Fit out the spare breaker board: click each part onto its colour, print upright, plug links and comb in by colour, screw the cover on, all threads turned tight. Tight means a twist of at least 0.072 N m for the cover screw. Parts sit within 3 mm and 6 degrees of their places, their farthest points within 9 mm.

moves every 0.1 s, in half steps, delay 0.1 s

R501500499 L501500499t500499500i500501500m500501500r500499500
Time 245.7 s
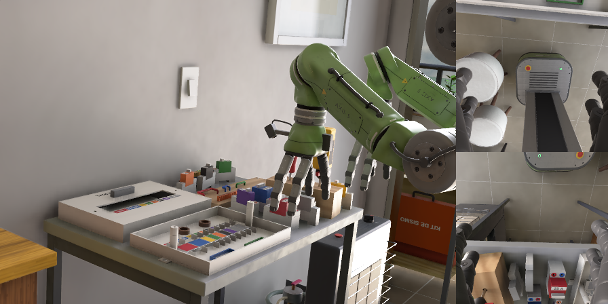C512 R586579592500600500445500416126t518426647i518574647m482574647r482426647e649544556 L541579537500600500555500583126t518574647i518426647m482426647r482574647e586544481

Rt500506500i500494500m500494500r500506500 L501506499t500494500i500506500m500506500r500494500
Rt500512500i500489500m500489500r500511500 L501514499t500488500i500512500m500512500r500488500
Ri500489500m500489500r500511500 L496512498500494500500t500488500i500512500m500512500r500488500
Rt500509499i500489499m500489499r500511499 L489504494500484500500t500491500i500511500m500511500r500489500
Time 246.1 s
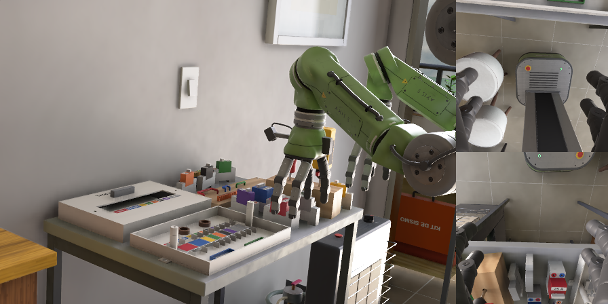C512 R586579592500600500445500416111t518437647i518564647m482564647r482436647e649544556 L541582537500600500554500584110t518563647i518437647m482437647r482563647e586545481

Rt500506500i500489500m500489500r500511500 L477498489501468501500t500494500i500511500m500511500r500489500
Rt500506500i500489500m500489500r500511500 L466496482501452501500t500495500i500511500m500511500r500489500
Rt500506500i500488500m500488500r500512500 L457492482503440500500t500495500i500511500m500511500r500489500
Rt500506500i500490500m500490500r500510500 L452490479504432502500t500494500i500511500m500511500r500489500
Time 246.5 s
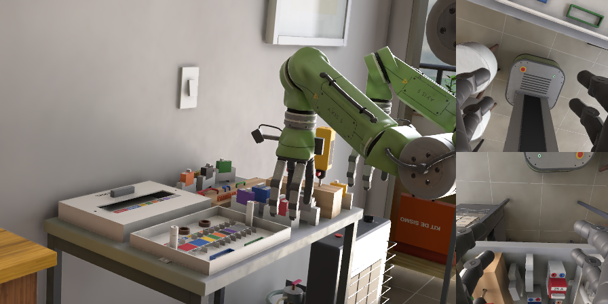C512 R586579592500600500445500416091t518444647i518551647m482551647r482449647e649544556 L534581534500600501524499597091t518556647i518449647m482449647r482551647e584546482

Rt500507500i500496500m500496500r500504500 L450492477503430503500t500493500i500511500m500511500r500489500
Rt500508500i500497500m500497500r500503500 L449492479500430503500t500492500i500511500m500511500r500489500
R501498499t500498500i500498500m500498500r500502500 L452490479500430503500t500491500i500512500m500512500r500488500
Rt500507500i500482498m500482498r500518498 L453490480500430503500t500491500i500512500m500512500r500488500
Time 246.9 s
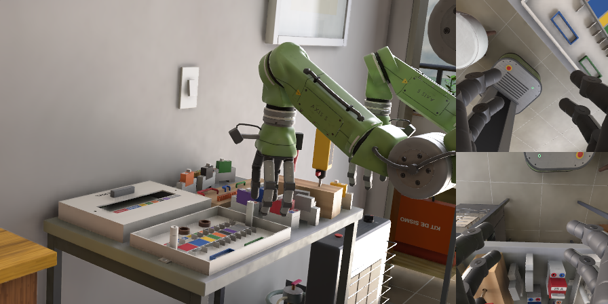C512 R586579592500600500445500416078t518452647i518546647m482546647r482454647e649544556 L522579529498600502472498596069t518547647i518462647m482462647r482538647e579547485

Rt500501500i500499500m500499500r500501500 L456490480500430503500t500491500i500511500m500511500r500489500
Rt500506500i500496500m500496500r500504500 L456490480500430503500t500490500i500505500m500505500r500495500
Ri500508501m500508501r500492501 L457488482500428503500t500488500i500504500m500504500r500496500
Ri500505500m500505500r500495500 L461488484500428503500t500499499i500503499m500503499r500497499
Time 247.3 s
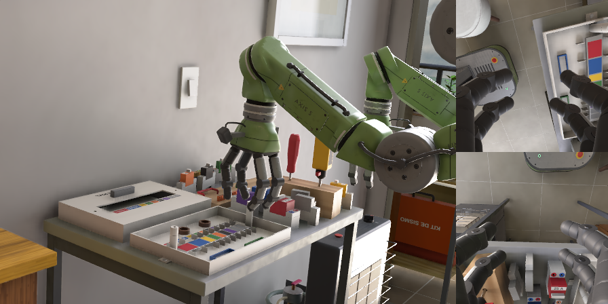C512 R586579592500600500445500416069t518455647i518540647m482540647r482460647e649544556 L513577526496600500427497569048t518535647i518471647m482471647r482529647e574545487

L463488485501430501500t500491498i500517496m500517496r500483496
L464490487500430500500t500497500i500501500m500501500r500499500
L465488485500430500500
L465486485500428500500t500497500i500498500m500498500r500501500
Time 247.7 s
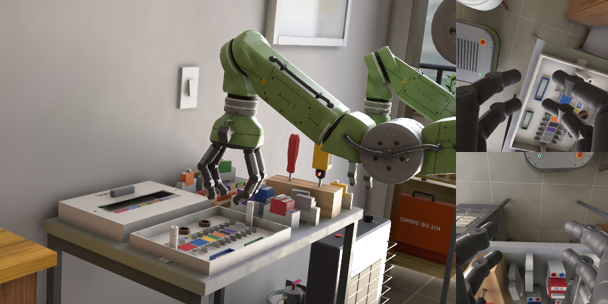C512 R586579592500600500445500416073t518456647i518544647m482544647r482456647e649544556 L504575523497600498403498523036t518529646i518477646m482477646r482523646e568542489

L467486487500428500500t500498500i500496500m500496500r500504500
L468488488500430500500
L468488488501430501500r500504501
L470486487501428501500i500498501m500498501
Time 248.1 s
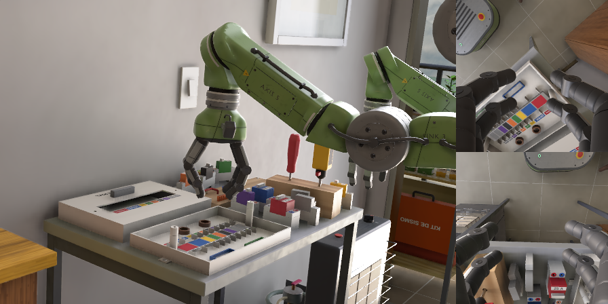C512 R586579592500600500445500416073t518456647i518544647m482544647r482456647e649544556 L497573520499600497404498470038t518527646i518473646m482474646r482527646e562538490

L471486488501428501500
L472486490501430501500
L472486490501430499500
L472486490503430500500
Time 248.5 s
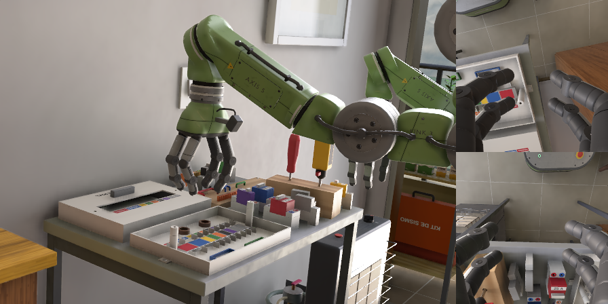C512 R586579592500600500445500416073t518456647i518544647m482544647r482456647e649544556 L490570518501600498432499426039t518527646i518472647m482472647r482528647e556534491

L472486490501428501500
L474486489501428501500
L475486490501434501500
L478488490501440501500
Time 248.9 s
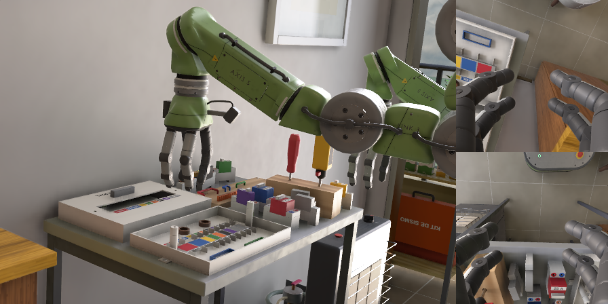C512 R586579592500600500445500416073t518456647i518544647m482544647r482456647e649544556 L484567516501600499478499402039t518527646i518472647m482472647r482528647e551532491

L482490492501452501500
L488494495501466501500
L495496497501480501500e496494501
hold
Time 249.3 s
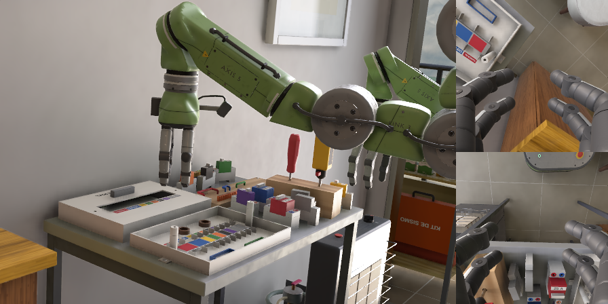C512 R586579592500600500445500416073t518456647i518544647m482544647r482456647e649544556 L481566515501600500505500400039t518527646i518472647m482472647r482528647e549531491

hold
hold
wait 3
L504496499
R504498499
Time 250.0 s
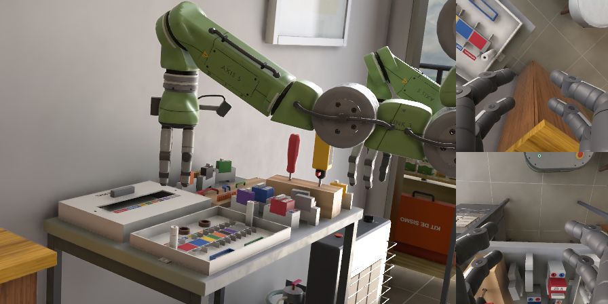C512 R586579592500600500445500416073t518456647i518544647m482544647r482456647e649544556 L481566515500600500505500400039t518527646i518472647m482472647r482528647e549530491

hold
hold
hold
R501494499 L501494499
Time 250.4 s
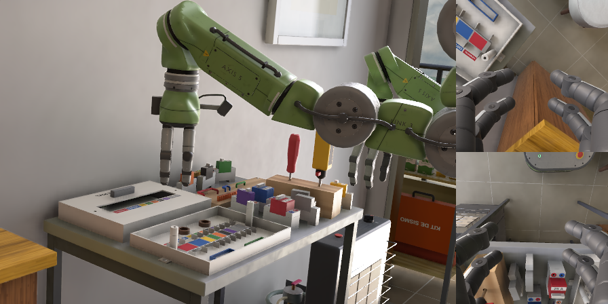C512 R586579592500600500445500416073t518456647i518544647m482544647r482456647e649544556 L481566515500600500505500400039t518527646i518472647m482472647r482528647e549530491

R501482499e499484501 L501482499e500478500
R503466500e499468501 L501464499e500460500
R503452500e499454501 L503450500e499450501
R503444500e499446501 L504444499e499446501
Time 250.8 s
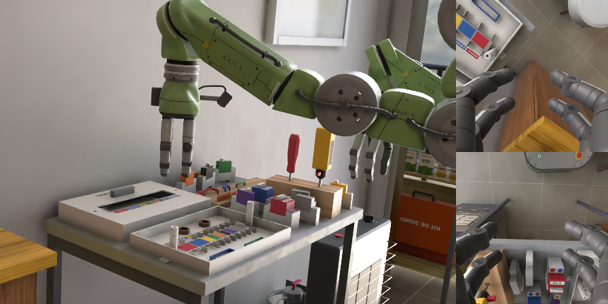C512 R586573592500600500445500416073t518456647i518544647m482544647r482456647e649537556 L481559515500600500505500400039t518527646i518472647m482472647r482528647e549523491

R501444499e499446501 L503442500e499446501
R501448499e499452501 L501446499e499448501
R501452499e499456501 L501452499e499452501
R503460500e500458500 L501460499e499460501
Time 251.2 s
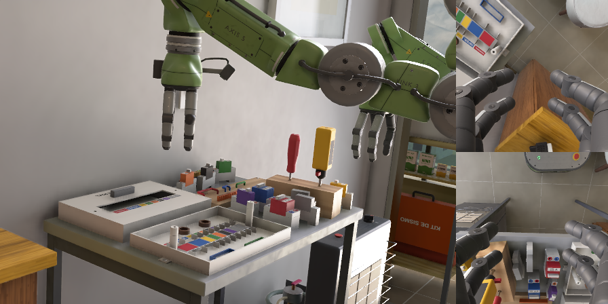C512 R586561592500600500445500416073t518456647i518544647m482544647r482456647e649526556 L481548515500600500505500400039t518527646i518472647m482472647r482528647e549512491

R503474500e503468500 L503474500e501472501
Le500488500
hold
hold
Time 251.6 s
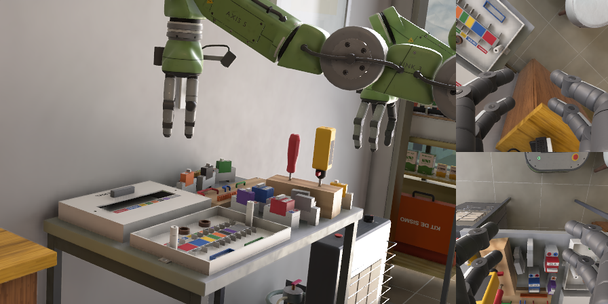C512 R586558592500600500445500416073t518456647i518544647m482544647r482456647e649523556 L481545515500600500505500400039t518527646i518472647m482472647r482528647e549508491

hold
hold
B502499500
B510495498
B519490497
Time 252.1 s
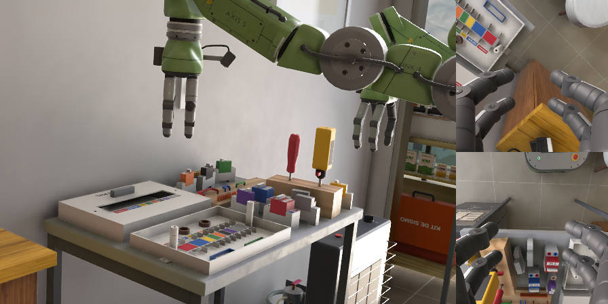C512 R586558592500600500445500416073t518456647i518544647m482544647r482456647e648522558 L481544515500600501505501400039t518527646i518472647m482472647r482528647e548508492

B522488497
B515492498
hold
B501500499
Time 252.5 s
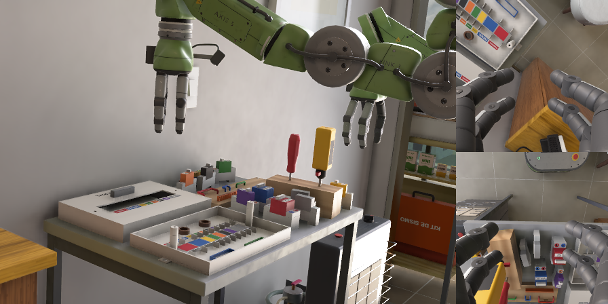C512 R581559602501600499444499417073t518456647i518544647m482544647r482456647e645522564 L475546526501600499504499400039t518527646i518472647m482472647r482528647e545508499

B501500500
B502499500
B503498500
B505497499
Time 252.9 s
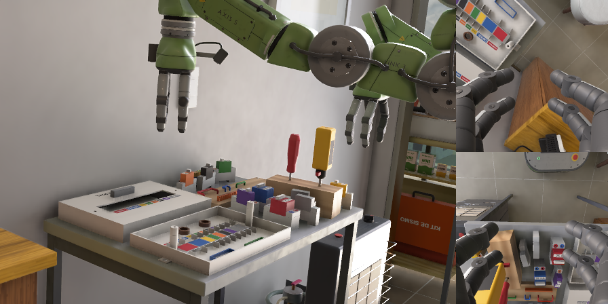C512 R583557599500600500444500417073t518456647i518544647m482544647r482456647e645522564 L477544523500600501505501400039t518527646i518472647m482472647r482528647e545508500

B506497499
R498502507 B507496499
B507496499
B507496499
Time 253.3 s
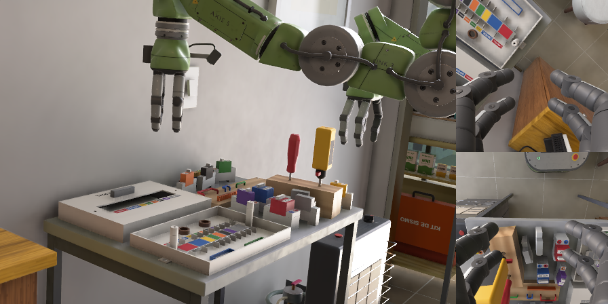C512 R580558604500600500444500417073t518456647i518544647m482544647r482456647e643522567 L474545529500600500504500400039t518527646i518472647m482472647r482528647e543508503

B508496498
B508496498
B509496499
B509495499
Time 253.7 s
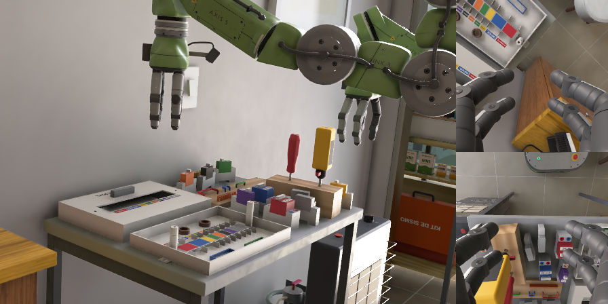C512 R580558606500600500444500417073t518456647i518544647m482544647r482456647e642522570 L474545531500600500504500400039t518527646i518472647m482472647r482528647e542508506

B510495498
B510495498
B510495499
B509495499
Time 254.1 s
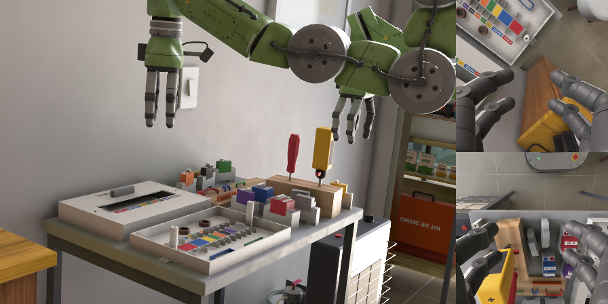C512 R577558612500600500443500418073t518456647i518544647m482544647r482456647e640522575 L471545537500600500503500400039t518527646i518472647m482472647r482528647e539508511

B509495498
B509495498
B509495499
B509496499
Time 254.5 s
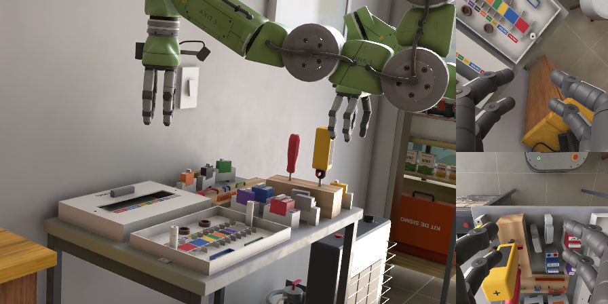C512 R576558616500600500443500418073t518456647i518544647m482544647r482456647e638522579 L469545541500600500503500400039t518527646i518472647m482472647r482528647e537508516

B508496499
B507496499
B507496499
B506497499
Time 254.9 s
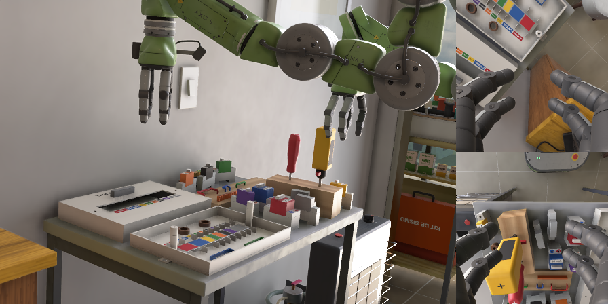C512 R574558619500600500443500418073t518456647i518544647m482544647r482456647e636522582 L467545545500600500503500400039t518527646i518472647m482472647r482528647e535508519

B505498499
B504498499
B504498499
B503498499
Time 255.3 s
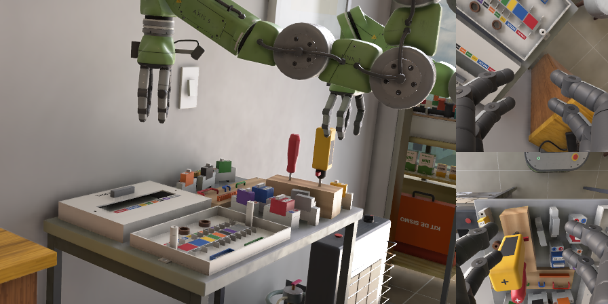C512 R574558621500600500443500418073t518456647i518544647m482544647r482456647e636522584 L466545548500600500502500400039t518527646i518472647m482472647r482528647e534508521

hold
hold
B501500500
hold
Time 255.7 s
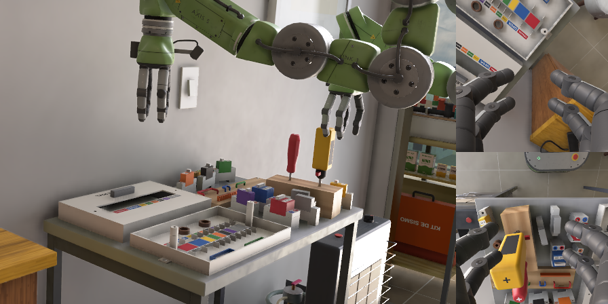C512 R574558622500600500442500418073t518456647i518544647m482544647r482456647e635522584 L466545548500600500502500400039t518527646i518472647m482472647r482528647e534508522

hold
B501500500
hold
B502499500
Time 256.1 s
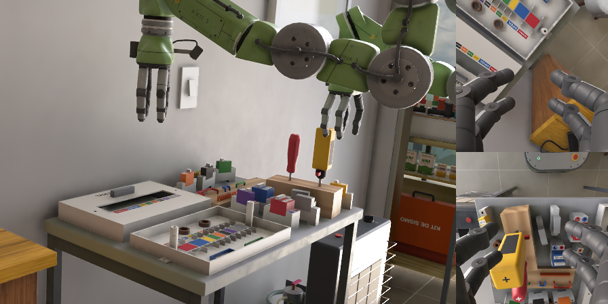C512 R573558622500600500442500418073t518456647i518544647m482544647r482456647e635522584 L466545549500600500502500400039t518527646i518472647m482472647r482528647e533508522

B502498500
B503498500
L503498500 B503499499
B503499499
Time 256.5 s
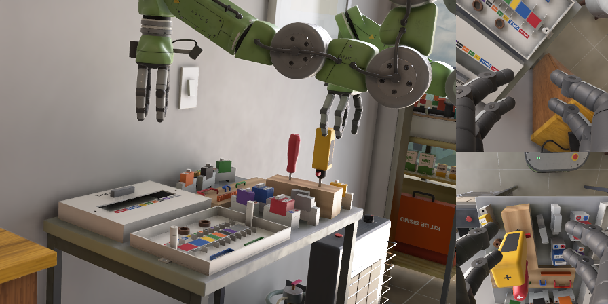C512 R573558623500600500442500418073t518456647i518544647m482544647r482456647e634522586 L465545550500600500502500400039t518527646i518472647m482472647r482528647e533508523

B503498499
B503498500
B503498500
B504498500
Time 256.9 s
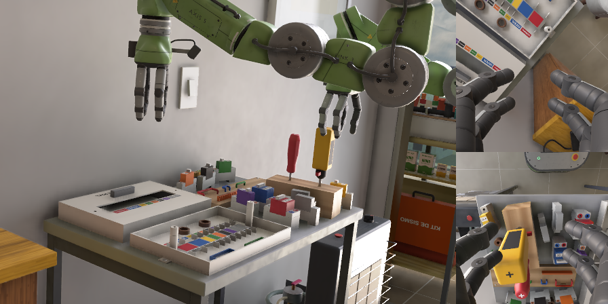C512 R572558625500600500442500418073t518456647i518544647m482544647r482456647e634522587 L464545551500600500502500400039t518527646i518472647m482472647r482528647e532508525

B504498499
B504498499
B504498499
B505498499
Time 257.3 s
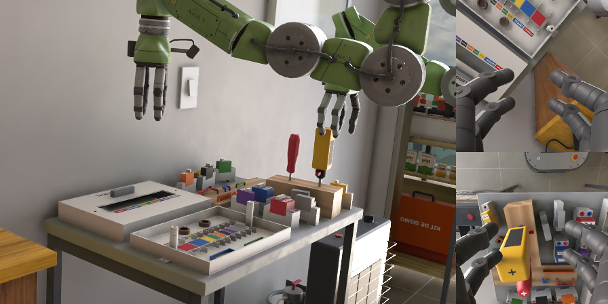C512 R571558626500600500442500418073t518456647i518544647m482544647r482456647e633522589 L464545554500600500502500400039t518527646i518472647m482472647r482528647e531508527

B505497499
B505497499
B505497500
B505498500
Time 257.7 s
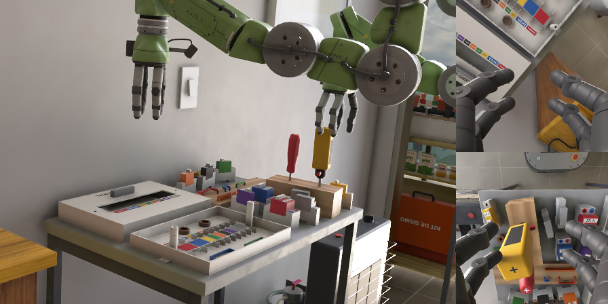C512 R571558629500600500442500419073t518456647i518544647m482544647r482455647e632522591 L463545556500600500501500400039t518527646i518472647m482472647r482528647e530508529

B505498499
B505498499
Rr500501500 B505497499
B505497499
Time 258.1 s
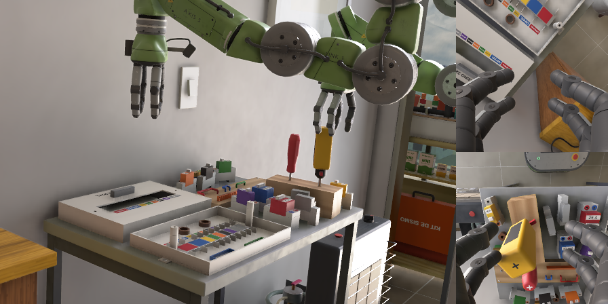C512 R570558631500600500441500419073t518456647i518544647m482544647r482454647e631522593 L461545558500600500501500400039t518527646i518472647m482472647r482528647e529508532

Rr500502500 B505497499
B505498500
B504498500
B504498499
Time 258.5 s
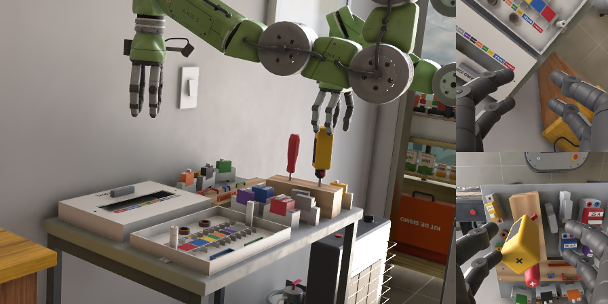C512 R569558633500600500441500419073t518456647i518544647m482544647r482456646e630522595 L461545561500600500501500400039t518527646i518472647m482472647r482528647e528508534

B504498499
B505498499
B504498499
B504498499
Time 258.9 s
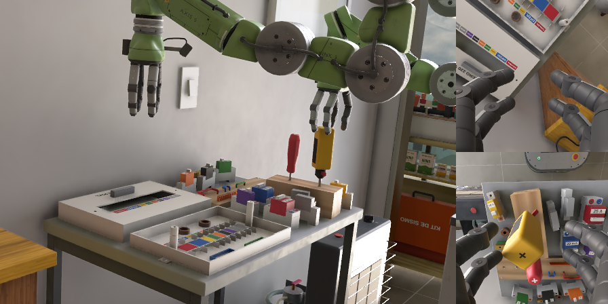C512 R568558635500600500441500419073t518456647i518544647m482544647r482456646e629522597 L459545563500600500501500400039t518527646i518472647m482472647r482528647e527508536

B503498500
Rr500499500 B503498500
B503498500
B503498499
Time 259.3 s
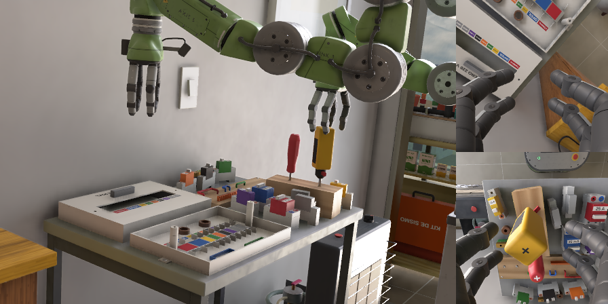C512 R568558636500600500441500419073t518456647i518544647m482544647r482456646e629522598 L459545565500600500501500400039t518527646i518472647m482472647r482528647e526508537

B503499499
B502499499
B502499500
hold
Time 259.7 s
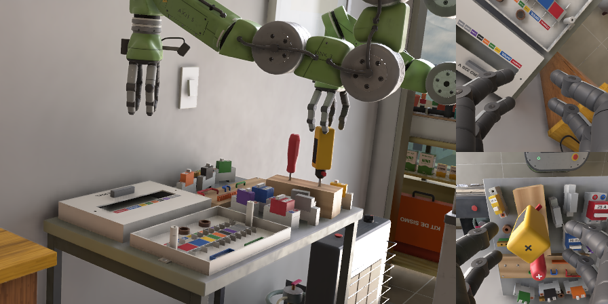C512 R567558638500600500441500419073t518456647i518544647m482544647r482455646e628522599 L458545566500600500500500400039t518527646i518472647m482472647r482528647e526508539

B501499500
hold
B501500500
hold
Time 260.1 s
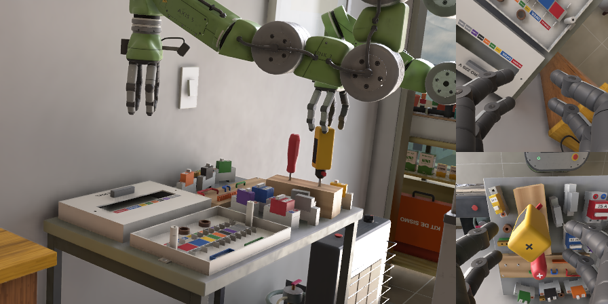C512 R567558638500600500441500419073t518456647i518544647m482544647r482455646e628522599 L458545566500600500500500400039t518527646i518472647m482472647r482528647e525508539

B504498499
B509495498
B511494498
hold
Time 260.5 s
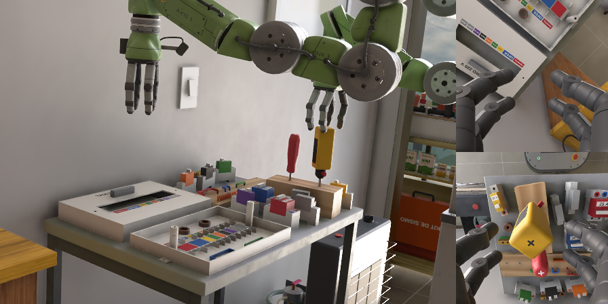C512 R566558640500600500441500419073t518456647i518544647m482544647r482455646e627522602 L457545569500600501500501400039t518527646i518472647m482472647r482528647e524508542

hold
hold
hold
hold
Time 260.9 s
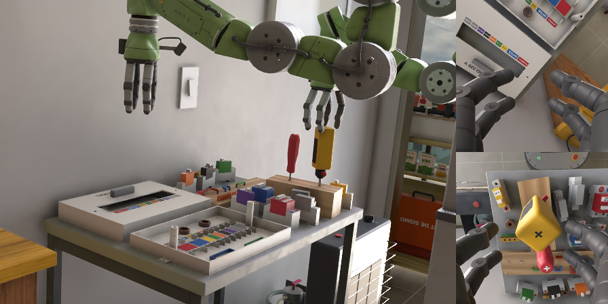C512 R566558642500600500441500419073t518456647i518544647m482544647r482455646e627522602 L457544570500600500500500400039t518527646i518472647m482472647r482528647e524508543

hold
hold
hold
hold
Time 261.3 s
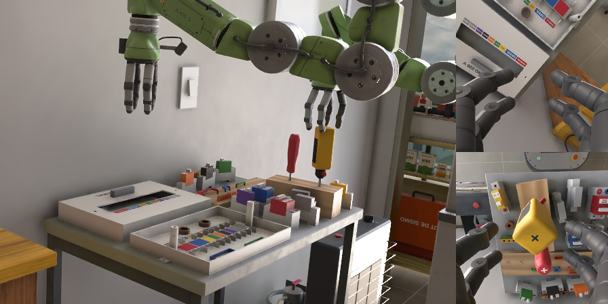C512 R566558641500600500441500419073t518456647i518544647m482544647r482455646e627522603 L457545570500600500500500400039t518527646i518472647m482472647r482528647e524508543

hold
R478530514
R453556528
R459532526
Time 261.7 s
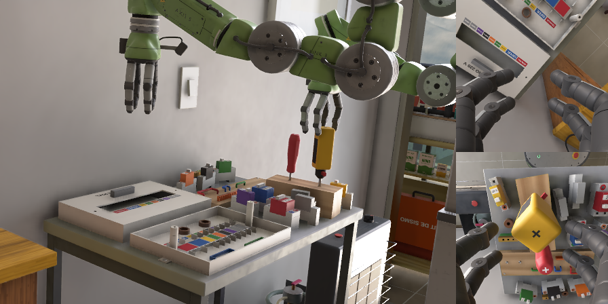C512 R561564645500600500441500419073t518456647i518544647m482544647r482455646e622527606 L457544570500600500500500400039t518527646i518472647m482472647r482528647e524508543

R474492515
R464490516501500504500
R441506524503502506500
R420520534503502506500
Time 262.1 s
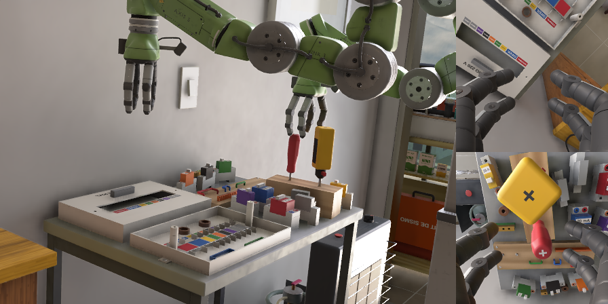C512 R551564649499600500440499420073t518456647i518544647m482544647r482455646e614529611 L457545570500600500500500400039t518527646i518472647m482472647r482528647e524508543

R409526539501502507500e425518542
R403528541501502507500
R410532546502502509500
R447536558501502513500
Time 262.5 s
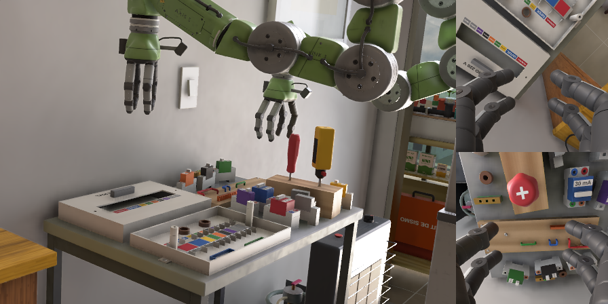C512 R531571658495600501439498421073t518456647i518544647m482544647r482455646e598532620 L457545570500600500500500400039t518527646i518472647m482472647r482528647e524508543

R496542568498502515500
R550534560496500514500
R589528546497498511500
R599532533497498508500
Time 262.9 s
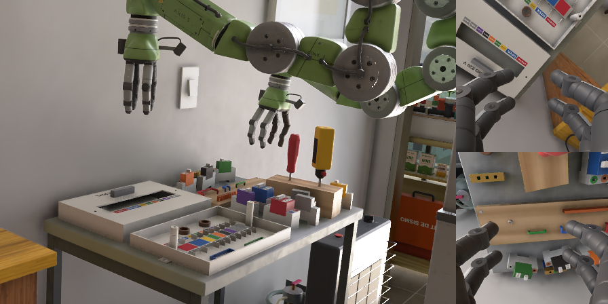C512 R538578670487599498440490421073t518456647i518544647m482544647r482455646e603538623 L457545570500600500500500400039t518527646i518472647m482472647r482528647e524508542

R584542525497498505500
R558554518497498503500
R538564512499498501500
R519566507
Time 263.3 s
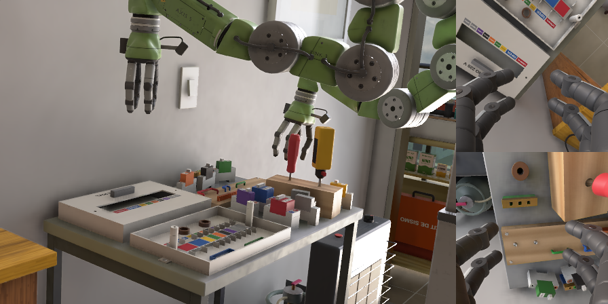C512 R551589674483598495442486420073t518456647i518544647m482544647r482455646e610542619 L457545570500600500500500400039t518527646i518472647m482472647r482528647e524508543

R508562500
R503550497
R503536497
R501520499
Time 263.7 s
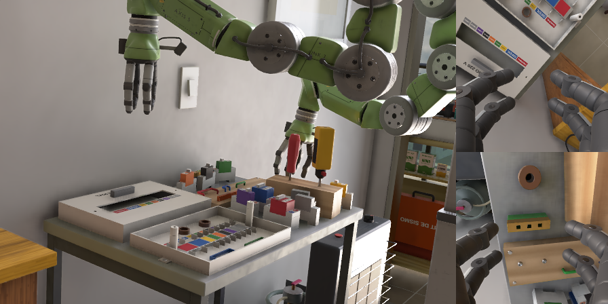C512 R552601675484599495442486420073t518456647i518544647m482544647r482455646e612546618 L457545570500600500500500400039t518527646i518472647m482472647r482528647e524508542

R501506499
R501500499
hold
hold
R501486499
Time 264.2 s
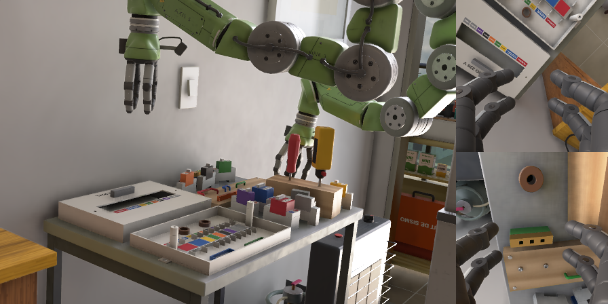C512 R552602675483599495442486420073t518456647i518544647m482544647r482455646e612546618 L457545570500600500500500400039t518527646i518472647m482472647r482528647e524508543

R499474501501500501500
R484482512504502507500
R469500519509506513500
R471512518508506512500
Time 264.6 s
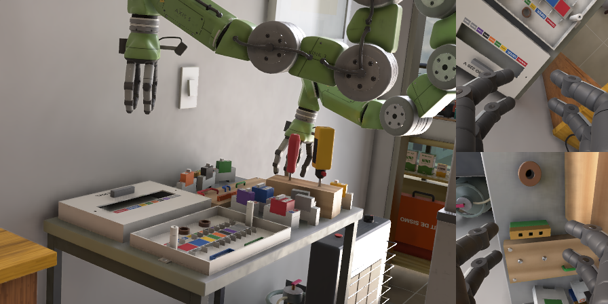C512 R550599677480598498441486420073t518456647i518544647m482544647r482455646e611546619 L457545570500600500500500400039t518527646i518472647m482472647r482528647e524508543

R482516510507504507500
R494510505
hold
hold
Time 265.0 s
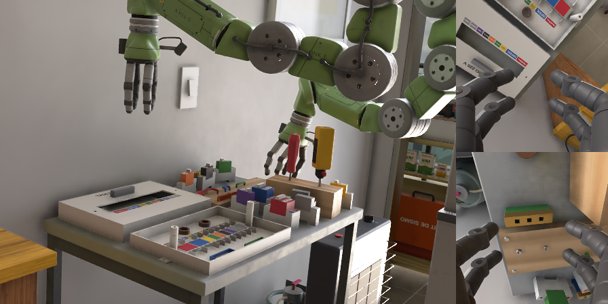C512 R546601679476597502440486421073t518456647i518544647m482544647r482455646e611547619 L457545570500600500500500400039t518527646i518472647m482472647r482528647e524508542

hold
R501500499
hold
R501502499
